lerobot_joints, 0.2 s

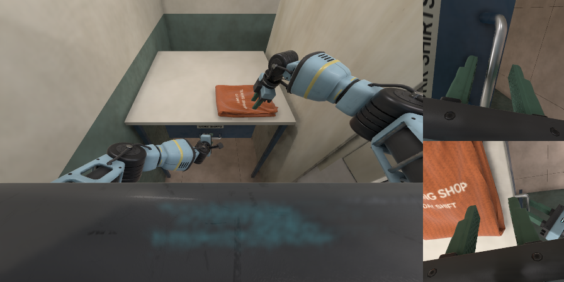R joints 90 28 -85 61 -95 71 -58, 630 -202 270, 19 19 -96, -98 2 -19, 36. L joints 65 3 -112 50 -12 -34 31, 594 3 36, 80 -25 -54, -55 1 -83, 39. Torso joints 511. Base. Head 0 54. Camera 94 0 714, 58 0 -81, 0 -100 0
{"right_j1.pos": 89.5, "right_j2.pos": 27.9, "right_j3.pos": -84.6, "right_j4.pos": 60.6, "right_j5.pos": -94.6, "right_j6.pos": 71.3, "right_j7.pos": -57.8, "right_grip.pos": 33, "left_j1.pos": 64.9, "left_j2.pos": 3.4, "left_j3.pos": -111.7, "left_j4.pos": 50.2, "left_j5.pos": -12.5, "left_j6.pos": -34.1, "left_j7.pos": 30.7, "left_grip.pos": 36, "t1.pos": 511.0, "forward.pos": 0.0, "left.pos": 0.0, "turn_left.pos": 0.0, "pan.pos": 0.0, "tilt.pos": 54.4}

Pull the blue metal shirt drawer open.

{"right_j1.pos": 89.5, "right_j2.pos": 27.8, "right_j3.pos": -84.6, "right_j4.pos": 60.6, "right_j5.pos": -94.6, "right_j6.pos": 71.3, "right_j7.pos": -57.8, "right_grip.pos": 33, "left_j1.pos": 64.7, "left_j2.pos": 2.8, "left_j3.pos": -111.6, "left_j4.pos": 48.9, "left_j5.pos": -12.6, "left_j6.pos": -33.4, "left_j7.pos": 30.8, "left_grip.pos": 36, "t1.pos": 511.1, "forward.pos": 0.0, "left.pos": 0.0, "turn_left.pos": 0.0, "pan.pos": 0.1, "tilt.pos": 54.4}
